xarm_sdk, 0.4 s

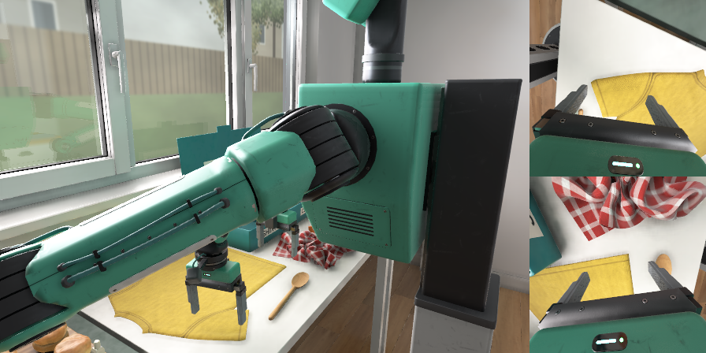R 382 -154 66, -1 -1 -100, -100 0 1, 110. L 322 188 57, -5 -4 -100, 98 18 -5, 110. Base. Camera -158 708 543, 55 -80 -24, -83 -56 0
right.set_servo_cartesian([381.9, -153.6, 66.0, 179.7, -0.4, -89.9])
right.set_gripper_position(850)
left.set_servo_cartesian([322.4, 187.8, 57.4, -176.9, 1.7, 100.7])
left.set_gripper_position(850)
base.move(0.0, 0.0, 0.0)

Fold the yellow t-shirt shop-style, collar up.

right.set_servo_cartesian([381.9, -153.4, 65.9, 179.7, -0.4, -89.9])
left.set_servo_cartesian([313.2, 173.0, 53.3, -179.3, 0.6, 91.1])
base.move(-0.1, -0.1, 0.0)
